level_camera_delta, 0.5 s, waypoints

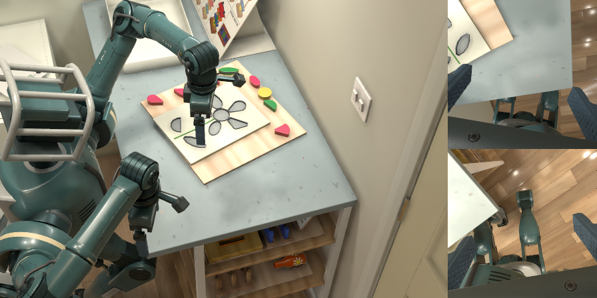R -164 1207 784, 0 100 0, -11 0 -99, 110. L -47 1167 1067, 0 100 0, -11 0 -99, 110. Base. Camera 2321, 0 77 64, 100 0 0

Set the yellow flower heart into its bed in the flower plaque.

R500500500 L512514526500483500461 B500500500
